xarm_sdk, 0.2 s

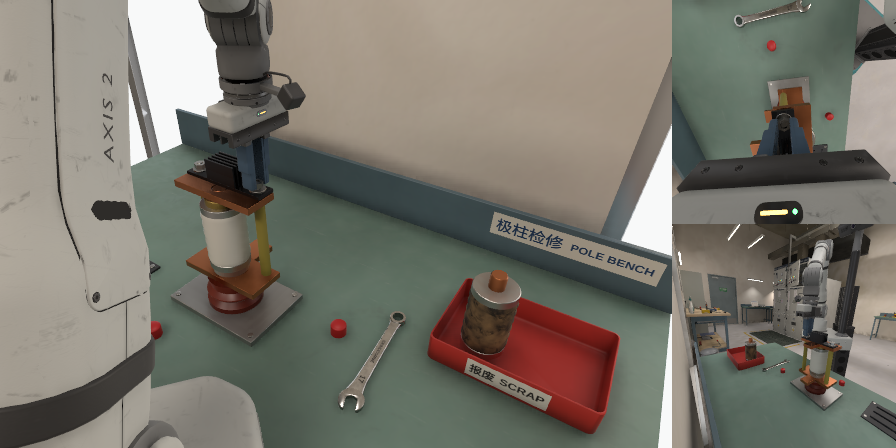R 230 480 264, -1 -1 -100, -80 -60 1, 16. Base. Camera 162 -135 594, 25 79 -56, 95 -30 0
arm.set_servo_cartesian([230.3, 480.3, 264.2, 179.5, 0.0, -53.4])
arm.set_gripper_position(124)
base.move(0.0, 0.0, 0.0)

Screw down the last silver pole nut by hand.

arm.set_servo_cartesian([232.0, 479.7, 264.1, 179.9, -0.3, -79.4])
arm.set_gripper_position(0)
